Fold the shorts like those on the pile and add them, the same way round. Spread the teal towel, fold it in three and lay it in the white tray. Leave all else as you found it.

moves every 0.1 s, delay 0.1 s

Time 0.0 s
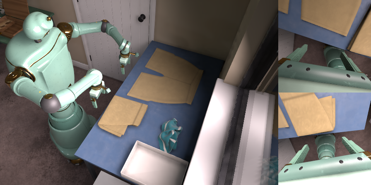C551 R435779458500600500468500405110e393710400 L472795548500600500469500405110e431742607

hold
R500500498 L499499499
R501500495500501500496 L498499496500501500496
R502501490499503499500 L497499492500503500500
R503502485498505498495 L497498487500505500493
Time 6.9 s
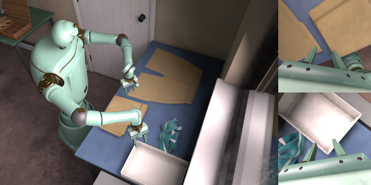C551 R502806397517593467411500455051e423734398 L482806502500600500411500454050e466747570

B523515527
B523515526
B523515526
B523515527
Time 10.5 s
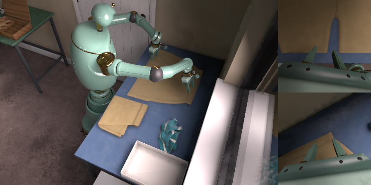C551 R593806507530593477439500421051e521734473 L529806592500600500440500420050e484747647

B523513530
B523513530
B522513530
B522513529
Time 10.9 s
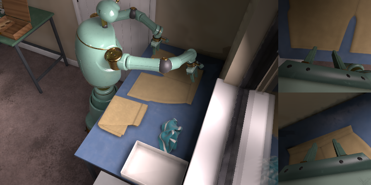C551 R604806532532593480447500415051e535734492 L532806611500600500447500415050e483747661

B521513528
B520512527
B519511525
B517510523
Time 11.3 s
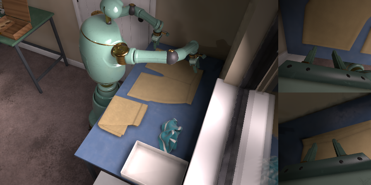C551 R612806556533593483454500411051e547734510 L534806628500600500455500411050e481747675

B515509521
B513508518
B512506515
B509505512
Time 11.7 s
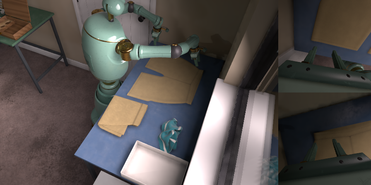C551 R616806573534593485459500409051e554734525 L534806641500600500460500408050e478747685

B507504508
B504502505
hold
hold
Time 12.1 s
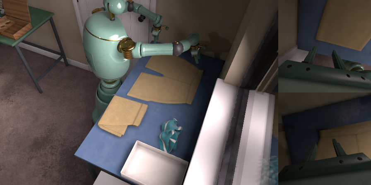C551 R617806580535593486461500408051e558734531 L534806646500600500462500407050e477747689

hold
hold
R500500500500500500497 L500500500
R502502499 L502502501
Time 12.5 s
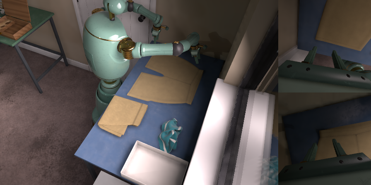C551 R617806580535593486461500408051e558734531 L534806646500600500462500407050e477747689

R504505499 L504506502500500500497
R507510499500501501500 L507512503500501500500
R511514499501501501497 L510517504
R511518499501501501500 L511519504500501500497
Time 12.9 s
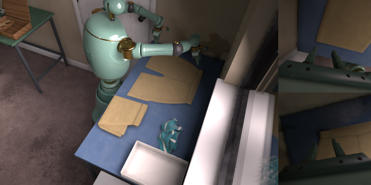C551 R620809579533593485461500408045e558736533 L536810647500600500461500408047e477749688

R510518498 L509520503500502499495
R507519499501501501500 L507520503500502499500
R504519499501501501496 L505520503
R502520500 L503521501
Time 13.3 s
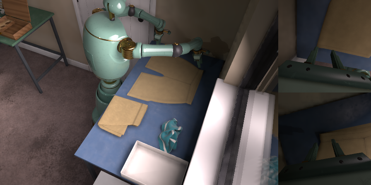C551 R624818578531594486459500409041e558743537 L540819648500600500459500409042e479755685

R501521500 L501521500500501499500
R500521500 L499521500
R499520500 L499520500500500500497
R499515500 L499516499
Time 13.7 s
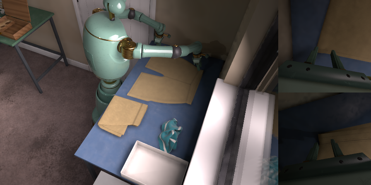C551 R624827578531594486459500409041e558749540 L541829648500600500459500409042e478761683

R500509500 L500510500
R499504500
R499501500
hold
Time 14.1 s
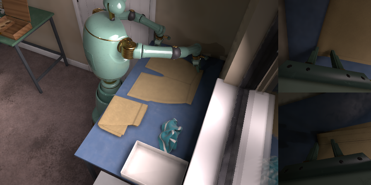C551 R624831579531594486459500409041e557752542 L541833649500600500459500409039e478764681

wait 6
L499499500
hold
hold
hold
R500500500 L499501499
R500501499
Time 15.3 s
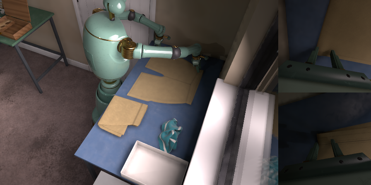C551 R624831578531594486459500409041e557752542 L541832649500600500459500409039e478764682

R500502499 L500501500
R501502499 L500501500
R500502500
R500502500 L499501500
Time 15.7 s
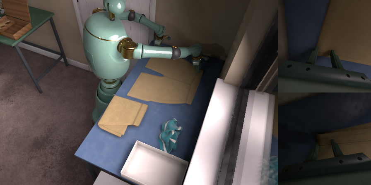C551 R625832578531594486459500409041e557753542 L541833649500600500459500409039e478765681

R500502500 L499501500
R500502499 L499501500
R501502499 L500501500
R501502499 L500501499
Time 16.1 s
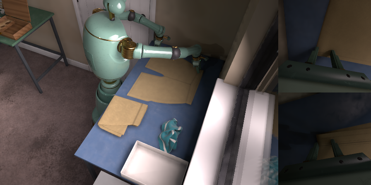C551 R625834578531594486459500409041e557754543 L541834649500600500459500409039e478765681

R500501500500500500497 L499501499
R500501500500500500509 L499501500
R500502499
L500500500
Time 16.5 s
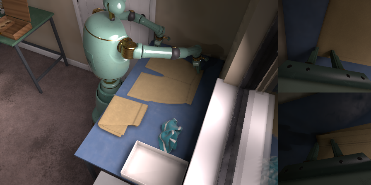C551 R625834578531594486459500409040e557754544 L541834649500600500459500409039e478765681

R500501499 L500500499
hold
hold
hold
L500500500
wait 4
R500502499 L500501500
L500502500
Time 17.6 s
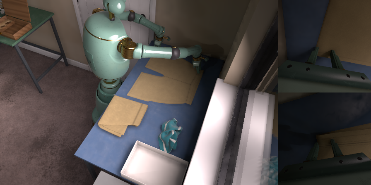C551 R625834578531594486459500409040e557755544 L541835649500600500459500409039e478766681

R501502499
R501503499
L500502500
hold
hold
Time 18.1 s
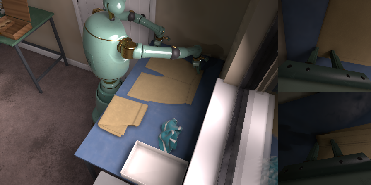C551 R626834578531594486459500409040e557755544 L541835648500600500459500409039e478766681

hold
L500502500
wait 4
R500503499500500500496 L500502499500500500496
R500503498 L499502499
R500503498500500500495 L499502499500500500496
R500503498 L499502498
R499503497500500500496 L499503498500500500496
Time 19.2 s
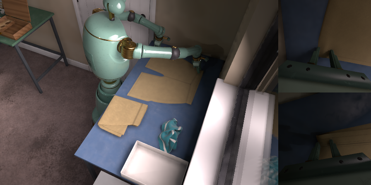C551 R625834578531594486459500409032e557755544 L541835648500600499459500409032e478766681

L499502498
R499503497500500500496 L498502498500500500495
R499503497 L498502498
R500503497500500500496 L499502498500500500496
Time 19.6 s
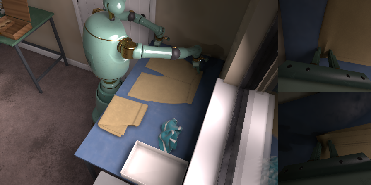C551 R625834577531594486459500409024e557754543 L540835647500600499459500409024e478766681

R499503496 L499502498
R499503497500500500495 L498503497500500501495
R499503497
R500503497500500500496 L499502498500500500495
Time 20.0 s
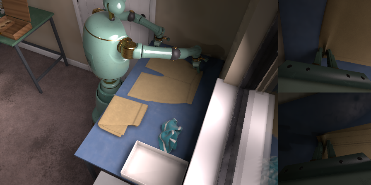C551 R625834576531594486459500409015e557754541 L540835647500600500459500409016e478766681

R499503496 L498502498
R499503497500500500497 L498502498500500500497
R499503496 L499503497
R499503496500500500496 L499503498500500501497
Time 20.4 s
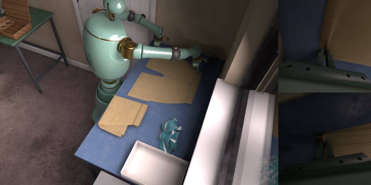C551 R624834576531594486459500409010e557754540 L540835646501600500459500409008e478766681

L498502498
R500504496499500501495 L498502498
R499503496499500501495 L498502498
L499503498
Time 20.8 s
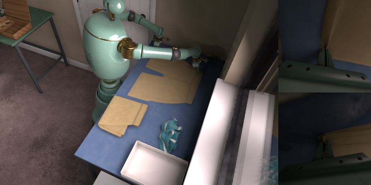C551 R624834575531594486459500409008e557753539 L539835645500600500459500409003e478766681

hold
L499502499
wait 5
R500503497 L499501499
R500502497500500500500 L499499499
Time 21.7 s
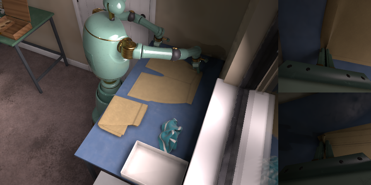C551 R624834575531594486459500409008e557753539 L539835645500600500459500409003e478766681

R499499497 L499495499
R499497497501501499500 L499491498
R499494497 L499487498
R499492498501500499500 L499484497
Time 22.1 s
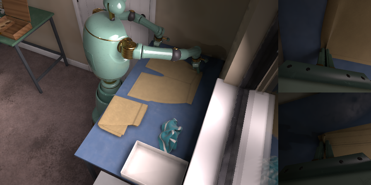C551 R624834574532594487459501409008e557752537 L539833644500600500459500409003e478765681

R499490498502500499500 L499481496501499500500
R499489497502500499500 L498480496
R498490497503500498500 L498479495502500499500
R498491498504500498500 L497479494503500499500
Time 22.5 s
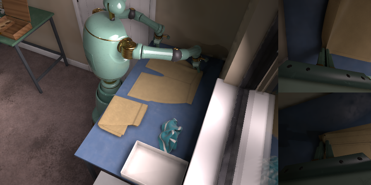C551 R624830573533594489459504409008e558750533 L539825643500600501459501409003e479760682

R499491498505500498500 L497478494504500499500
R499492498505500498500 L497479493504500498500
R498493498505500498500 L496479492504500498500
R498493498505500498500 L496479492504500499500
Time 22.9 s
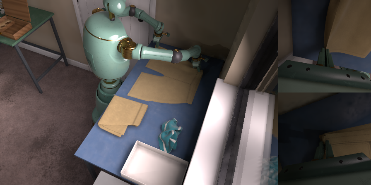C551 R623826572536593495459511410008e557747527 L538816640503600506459506409003e481753682

R498493497505500497500 L496479491504500499500
R498493497505500497500 L496479491503500498500
R498492498505500498500 L495480490503500499500
R498492498505500498500 L495481490504500499500
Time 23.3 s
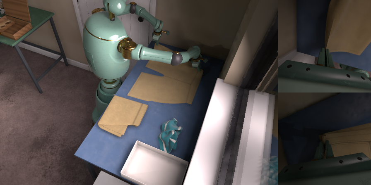C551 R622824571539592502459520411008e556746520 L536807636505599511459513409003e482746681

R498493498505500498500 L496482490504500498500
R498494497505500498500 L496482489504500498500
R498493497505500497500 L495482488504500499500
R498493497505500497500 L494483489504500499500
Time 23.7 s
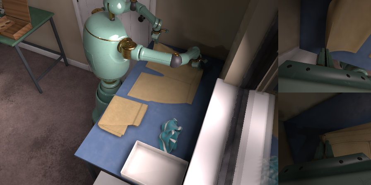C551 R622821571542590509460527413008e555746514 L535799632508598517460519410003e484738677

R498493497506500497500 L494483488504500498500
R497494497506500498500 L494484487505500498500
R497494497505500498500 L494484486505500498500
R498494497505500497500 L493484485504500498500
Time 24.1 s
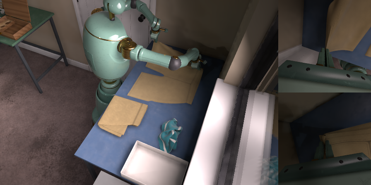C551 R621818569545588517461536415008e552746508 L532792626510597524460526412003e486730672

R498494497505500497500 L493485485504500498500
R498494497505500498500 L493486485504500498500
R498495497505500498500 L493487486504500498500
R498495497504500498500 L494489487503500499500
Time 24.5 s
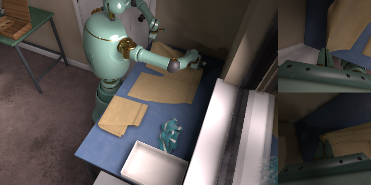C551 R620815568548584523463544418008e550746503 L530785620513595530461532414003e487722665

R498496498503499498500 L495491489502500499500
R499497498503500499500 L496493492502500499500
R499498499502500499500 L497496495
L499497497501500500500
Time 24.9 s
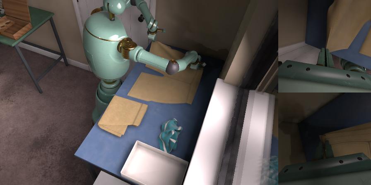C551 R620814567550582528464549421008e548746499 L528782615515593533462537415003e488718660

R499499500
L499499499
hold
hold
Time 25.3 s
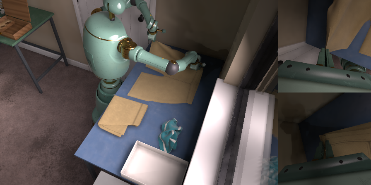C551 R619814567551581528464550421008e548746498 L528781614515593534462537415003e488717659

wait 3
L500499501
R500499502 L500499502 B499499500
R501499503 L501500503500500499500 B497498500
R502499504 L502500504 B496498500
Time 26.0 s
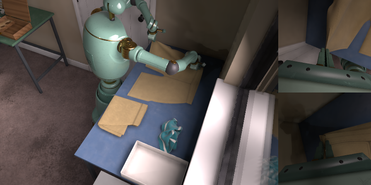C551 R620814567551581528464550421008e548746498 L528781614515593534462537415003e488717659

R503499505 L502499505 B494497500
R504499507 L503499508 B493496500
R504499508 L504499508e500504507 B492495500
R504499509 L505499509e500507507 B491495500
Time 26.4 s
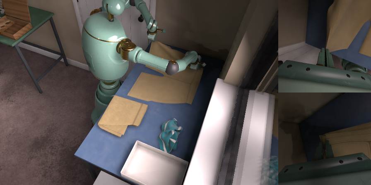C551 R620814567551581528464550421008e548746499 L528781614515593534462537415003e486717658

R505499510 L505499510e499504507 B490494500
R505499511 L505499511e498501507 B489494500
R506499512 L506499511e499503506 B488493500
R506499512 L506499512 B487493500
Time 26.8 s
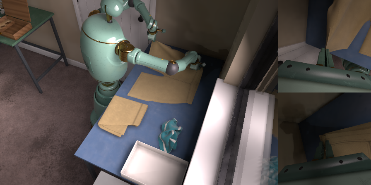C551 R619814567550582528464549421008e548747499 L528781614515593534462537415003e483719657

R507499513 L507499513 B487492500
R507499514 L506500514 B487492500
R508499514 L507500514 B486492500
R507499514 L507499514 B486492500
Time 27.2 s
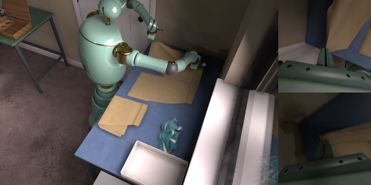C551 R620814567550582528464550421008e547747499 L528781614515593534462537415003e479721655

R506499514 L507498514 B486492500
R507500514 L508499514 B485491500
R508499514 L507500514 B485491500
R507498513 L507499513 B486492500
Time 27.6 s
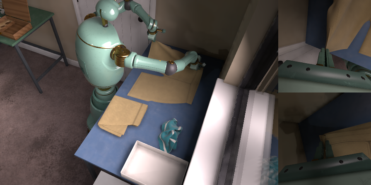C551 R619814567550582528464549421008e546748500 L528781614515593534462537415003e475723652

R507499514 L507499514 B487493500
R507499513 L506499514 B487493500
R506499512 L506500512 B488493500
R506499511 L506499511 B488493500
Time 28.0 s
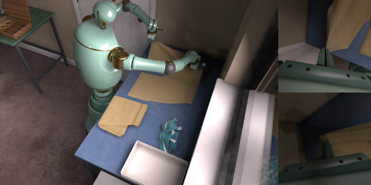C551 R619814567550582528464549421008e543749501 L528781614515593534462537415003e471724649

R506499510 L506499510 B489493500
R505499509 L504499509 B491494500
R504499509 L504500509 B492495500
R503499508 L504500508 B492496500
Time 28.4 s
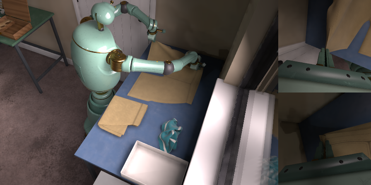C551 R620814567551582528464550421008e542750503 L528781614515593534462537415003e468726645

R503499506 L503499506 B493497500
R502499504 L501498504 B495497500
R501499503 L501499503 B497498500
R501500502 L501500502 B498499500
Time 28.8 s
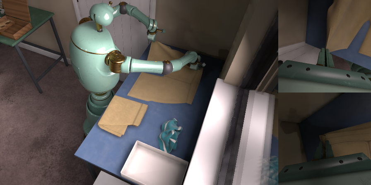C551 R619814567551581528464550421008e540751504 L527781614515593534462538415003e466726644

hold
L499499500
hold
hold
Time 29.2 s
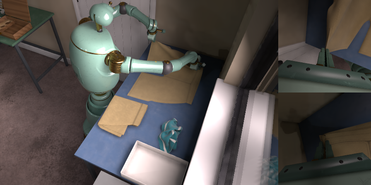C551 R619814567551581528464550421008e540751504 L527781614515593534462537415003e465727643

hold
B497498500
B490494500
B482488500
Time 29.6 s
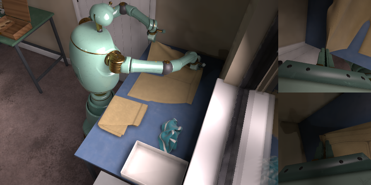C551 R619814566551582528464549421008e539751503 L527781613515593534462537415003e465727643

B475483500
B469480500
B463476500
B460473500
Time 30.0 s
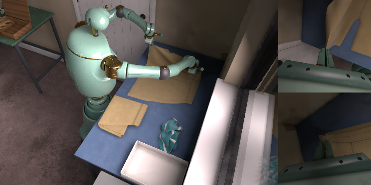C551 R613814553551582528464549421008e534751492 L521781600515593534462537415003e460726632

B457472500
B455471500
B457472500
B459473500
